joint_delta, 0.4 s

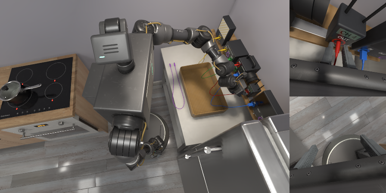R joints -8 11 -49 57 7 -73 -44, 121 -251 621, -27 -40 -88, -96 11 24, 110. L joints 66 26 -91 79 -25 -52 133, 721 178 1020, 76 2 -65, 25 -93 27, 23. Torso joints 936. Base. Camera 198 -327 1968, -13 41 -90, 99 11 -9

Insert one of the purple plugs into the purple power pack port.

R500500501499499501500500 L487539545645399402576500
